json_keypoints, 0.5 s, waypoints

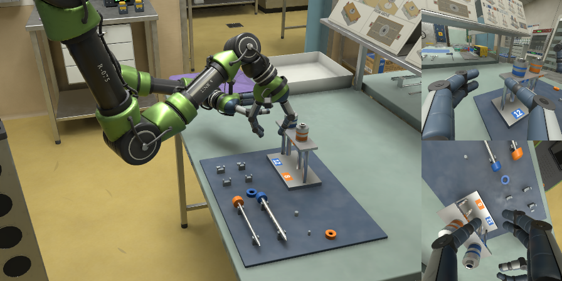R 562 -219 177, 4 -2 -100, -79 61 -4, 36, tips 0 -27 146, 12 26 146, -12 26 147. L 664 -63 157, 69 -72 0, -72 -69 0, 45, tips 0 31 145, 12 -30 146, -12 -30 146. Base. Camera -81 -1025 735, 43 75 -50, 86 -51 -2
{"right": {"points": [557.6, -216.5, 296.6, 583.9, -236.6, 178.0, 539.9, -202.3, 175.6], "thumb": [0.0, -26.7, 145.7], "index": [11.5, 26.0, 146.4], "middle": [-11.5, 26.5, 146.7]}, "left": {"points": [580.6, 23.1, 156.5, 640.4, -85.8, 156.8, 687.1, -41.0, 157.0], "thumb": [0.0, 31.4, 145.4], "index": [11.5, -30.3, 146.5], "middle": [-11.5, -30.5, 146.3]}, "base": [0.0, 0.0, 0.000]}

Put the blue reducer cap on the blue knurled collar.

{"right": {"points": [487.0, -246.1, 189.5, 509.8, -263.4, 69.7, 465.5, -229.3, 69.4], "thumb": [0.0, -26.7, 145.8], "index": [11.5, 25.7, 146.4], "middle": [-11.5, 26.3, 146.4]}, "left": {"points": [580.8, 22.8, 156.7, 640.7, -86.1, 157.0, 687.4, -41.1, 157.1], "thumb": [0.0, 31.2, 145.0], "index": [11.5, -30.7, 147.0], "middle": [-11.5, -31.2, 146.6]}}
